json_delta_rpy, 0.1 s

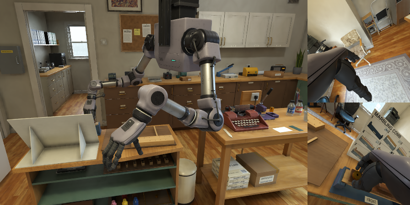R 426 -440 970, 0 -1 -100, 49 87 -1, 32, tips 15 23 124, 23 71 126, 5 70 125, -11 40 66, -27 38 59. L 488 350 1125, 0 0 -100, -100 0 0, 96, tips 15 12 123, 26 -105 124, 5 -106 125, -16 -106 122, -40 -102 103. Base. Camera 666 854 1478, -48 -83 -30, -86 50 -1

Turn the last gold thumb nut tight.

{"right": {"position": {"x": -0.3, "y": -0.3, "z": -0.5}, "rotation": {"roll": 0.2, "pitch": -0.1, "yaw": 11.0}, "grip": 0.31, "thumb": {"thumb_x": 0.0, "thumb_y": 1.5, "thumb_z": 0.0}, "index": {"index_x": -0.4, "index_y": -2.9, "index_z": 0.0}, "middle": {"middle_x": 0.0, "middle_y": -1.5, "middle_z": 0.5}}}
